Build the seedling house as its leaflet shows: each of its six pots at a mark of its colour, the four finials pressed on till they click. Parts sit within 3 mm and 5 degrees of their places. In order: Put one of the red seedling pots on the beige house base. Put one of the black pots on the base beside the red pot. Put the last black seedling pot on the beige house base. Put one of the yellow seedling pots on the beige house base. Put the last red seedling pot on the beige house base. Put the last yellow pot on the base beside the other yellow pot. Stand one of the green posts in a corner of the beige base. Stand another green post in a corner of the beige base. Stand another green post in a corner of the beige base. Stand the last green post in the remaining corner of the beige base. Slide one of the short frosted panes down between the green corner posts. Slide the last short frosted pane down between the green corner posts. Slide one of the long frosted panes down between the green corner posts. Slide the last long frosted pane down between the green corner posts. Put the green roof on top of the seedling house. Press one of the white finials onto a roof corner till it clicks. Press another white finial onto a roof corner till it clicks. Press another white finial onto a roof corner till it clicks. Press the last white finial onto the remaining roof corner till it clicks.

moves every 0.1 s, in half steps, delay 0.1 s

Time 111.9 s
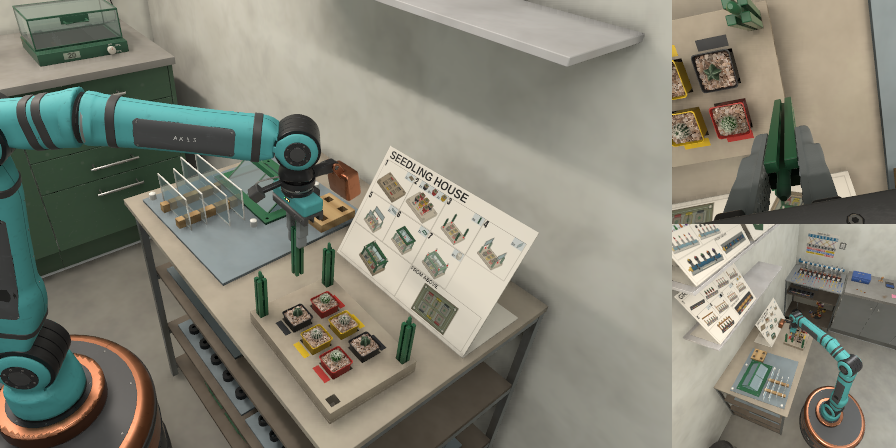C536 R486670460500600501437499578019

R540488363498502499500
R542490364498504499500
R543490365
R542488364
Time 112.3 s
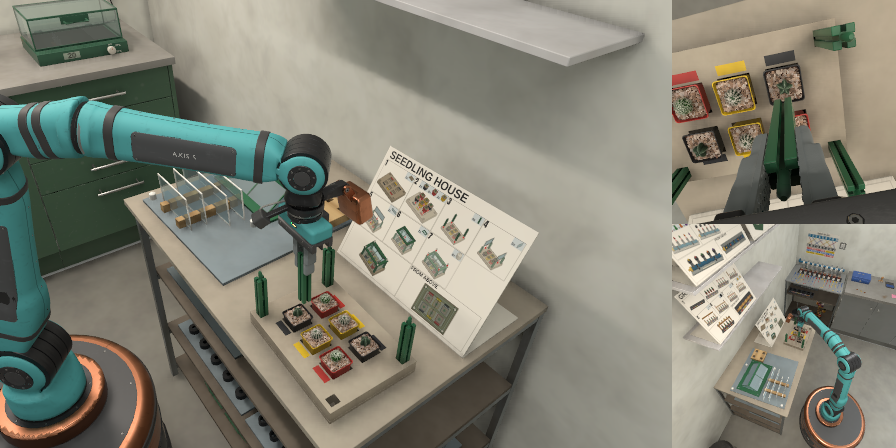C536 R492669438500600501438499579019

R544488363
R544490363498502499500
R543498365
R542510368
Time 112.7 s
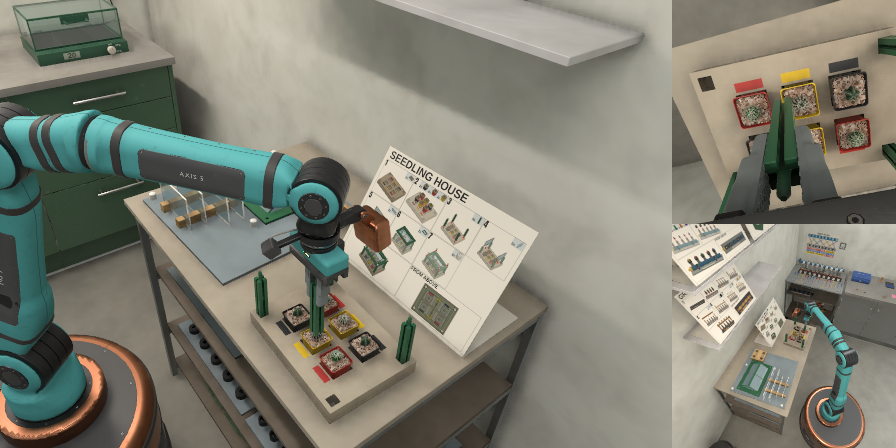C536 R499667416500600501439499579019

R536534383500502500500
R531554403
R519562434
R509556465
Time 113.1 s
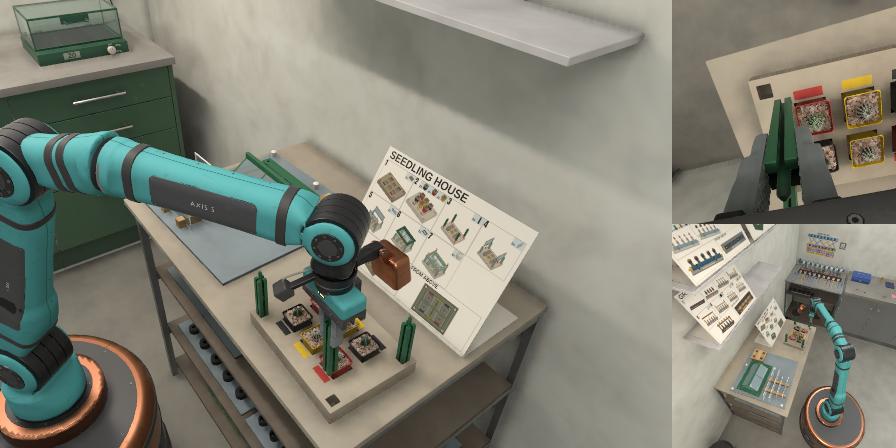C536 R506672396500600501440499580019

R501536487498500499500
hold
hold
hold
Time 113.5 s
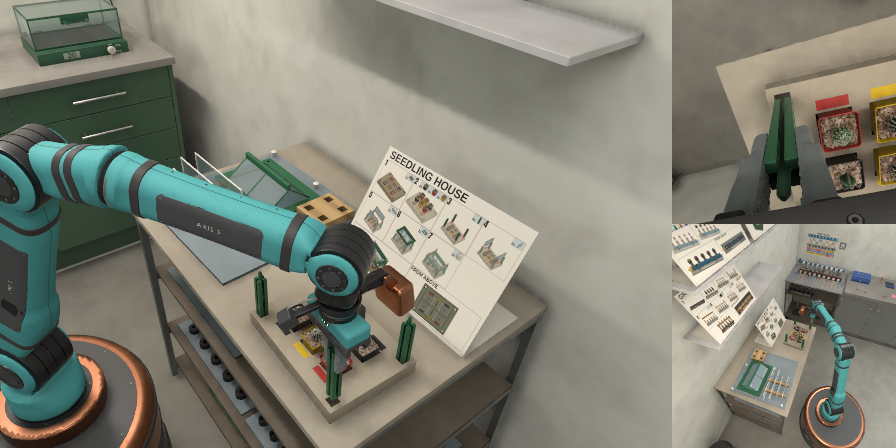C536 R507680392500600500440500580019

hold
R497498501497500501500
R499502502495500502500
R499506504490500503500
R499510504489500502500
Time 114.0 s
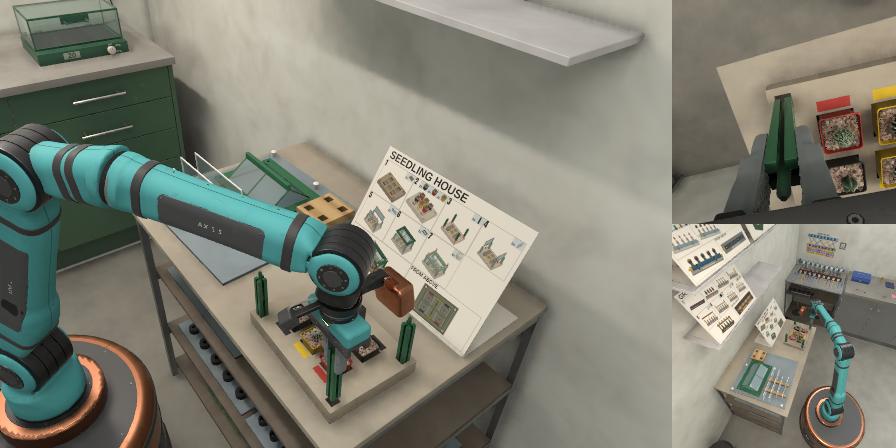C536 R507680392499600499440501580019

R499510504487500501500
R499508504489500502500
R498508506489500502500
R498506506491500501500
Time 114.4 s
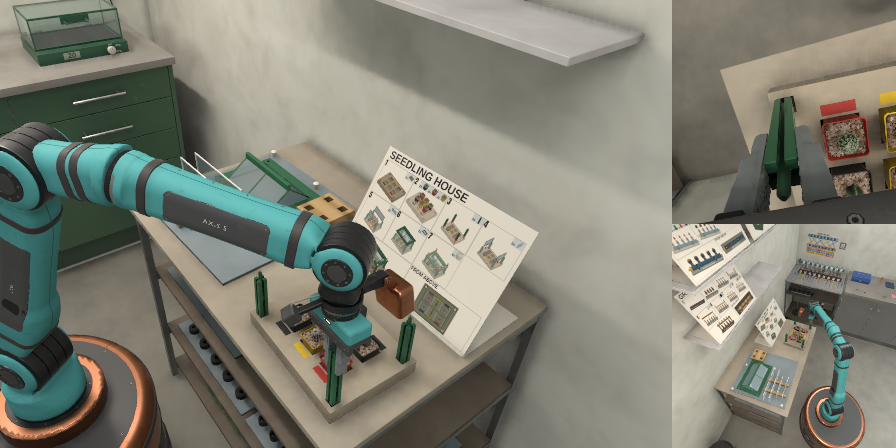C536 R507682392498600492440505580019

R498506506493498502500
R498502506496500500500
R498500506
R498498506
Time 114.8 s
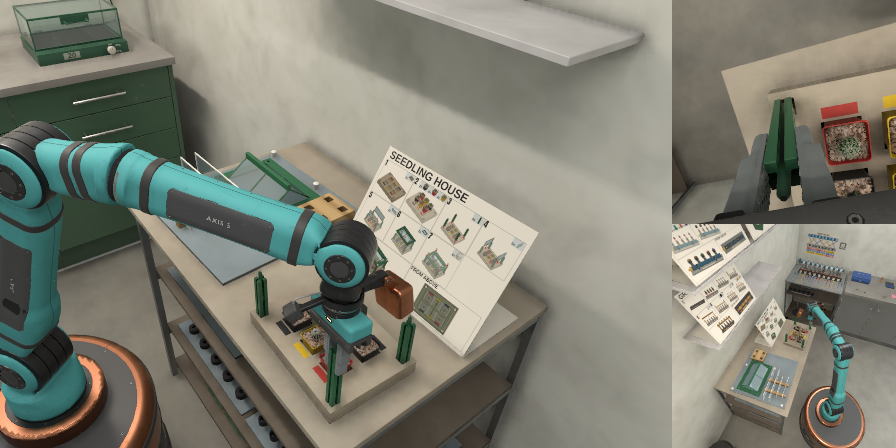C536 R507683393497599488440508580019

R498498506503500499500
R498498506
R498498506
R499498504504500500500
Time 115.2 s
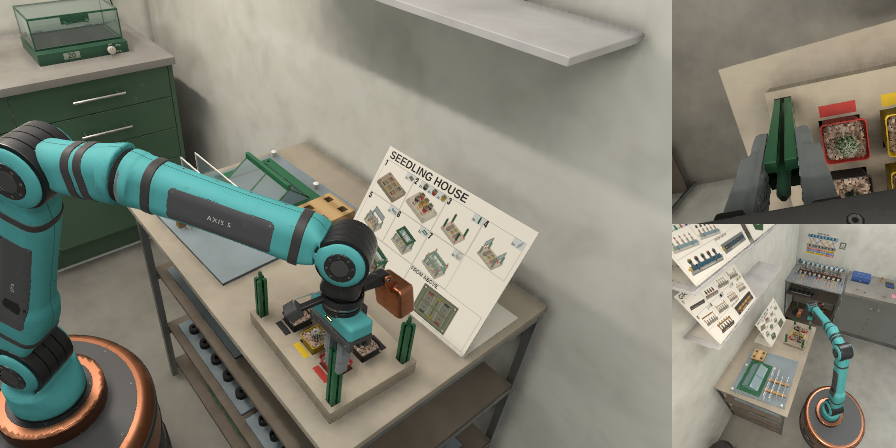C536 R508684394497599488440508580019

R498500499509500499500
R498502495511500498500
R497504492514500497500
R495506492511500498500
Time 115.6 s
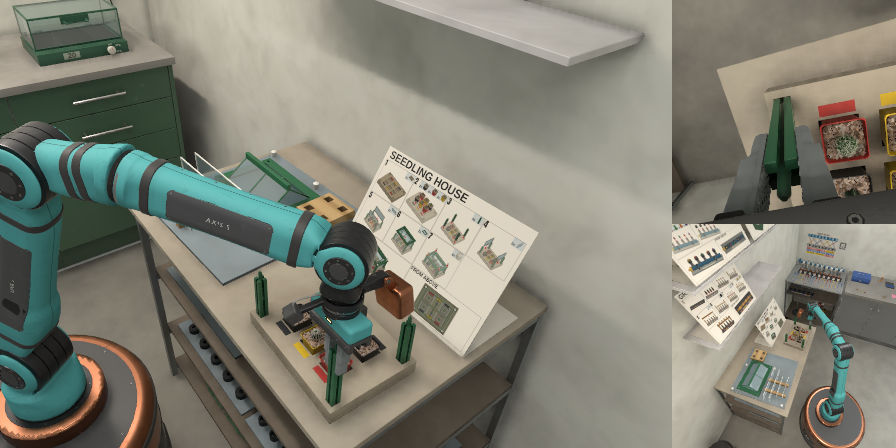C536 R508684394498600491440506580020

R495506490511500498500
R497506492509500499500
R497506492509500499500
R496508494
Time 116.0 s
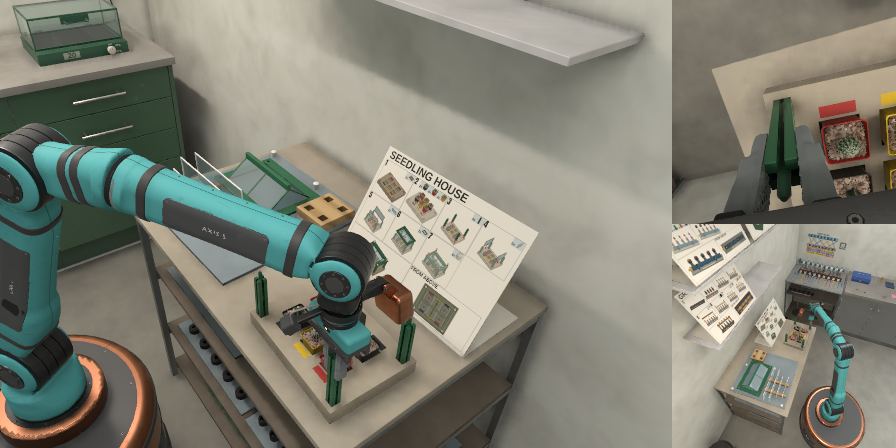C536 R507685392499600497440502580019

R495508496
R496510499
R496510499
R498510499
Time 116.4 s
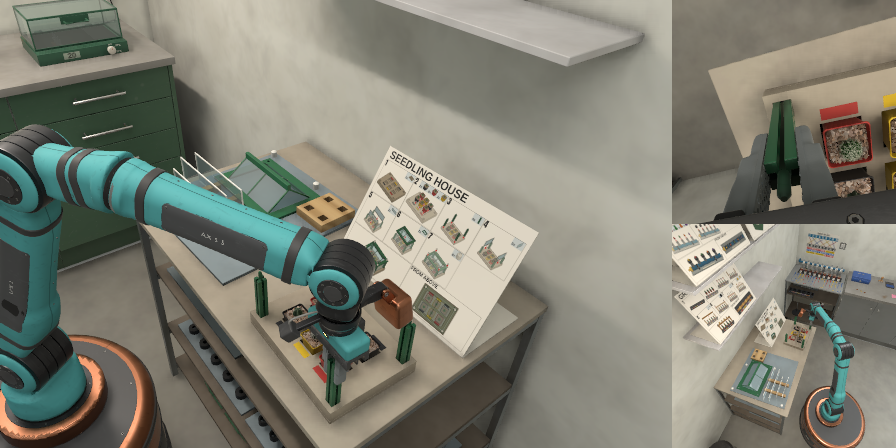C536 R507687392499600499440500580019

R498510499
R496508499
hold
hold
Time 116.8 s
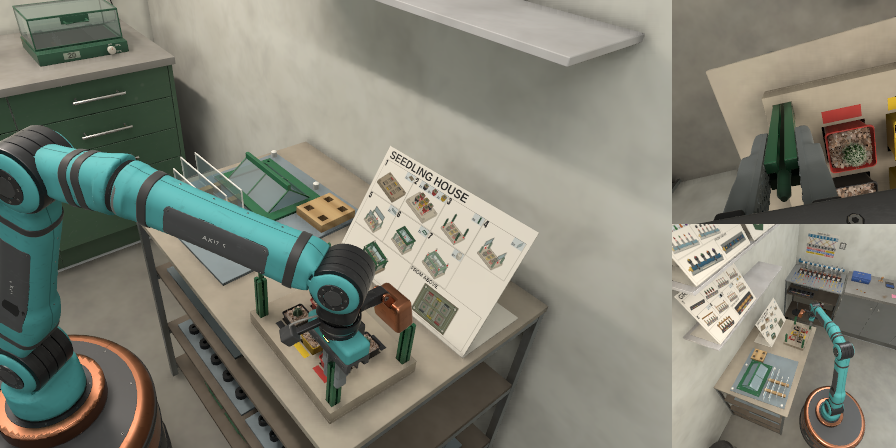C536 R507690392499600499440500580019

hold
hold
R498498499500500500514
hold
hold
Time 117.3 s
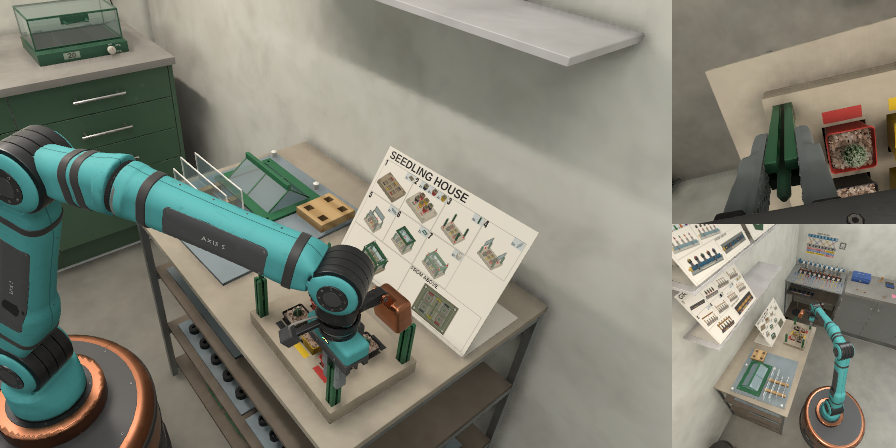C536 R507690392499600499440500580025

hold
R497496501
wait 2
R496476500
R497452501
